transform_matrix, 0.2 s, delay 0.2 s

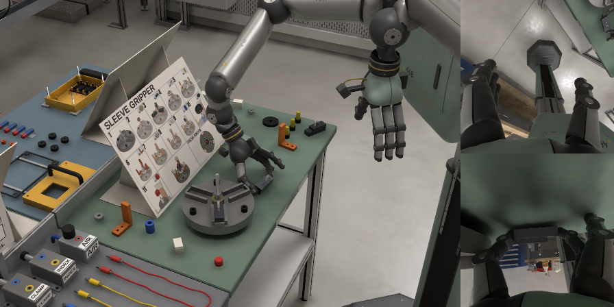R 442 -225 22, -42 42 -80, -74 -67 4, 66, tips 0 -45 145, 23 81 144, 0 39 147, -23 77 145. L 311 130 399, 0 0 -100, 0 -100 0, 126, tips 0 76 145, 23 -74 147, 0 -74 147, -23 -74 147. Base. Camera 852 1096 1119, -19 -79 -59, -97 24 -1
right matrix: 0.524 -0.740 -0.422 0.442 -0.610 -0.672 0.421 -0.225 -0.595 0.037 -0.803 0.022; gripper: 0.066; thumb: 0.000 -0.045 0.145; index: 0.023 0.081 0.144; middle: 0.000 0.039 0.147; ring: -0.023 0.077 0.145
left matrix: 1.000 0.001 -0.002 0.311 0.001 -1.000 -0.001 0.130 -0.002 0.001 -1.000 0.399; gripper: 0.126; thumb: 0.000 0.076 0.145; index: 0.023 -0.074 0.147; middle: 0.000 -0.074 0.147; ring: -0.023 -0.074 0.147
base: 0.000 0.000 0.000

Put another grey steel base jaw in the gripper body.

right matrix: 0.527 -0.744 -0.409 0.441 -0.601 -0.668 0.439 -0.226 -0.600 0.015 -0.800 0.020; gripper: 0.058; index: 0.023 0.082 0.144; middle: 0.000 0.039 0.148; ring: -0.023 0.078 0.145
left matrix: 1.000 0.001 -0.002 0.311 0.001 -1.000 0.000 0.130 -0.002 0.000 -1.000 0.400
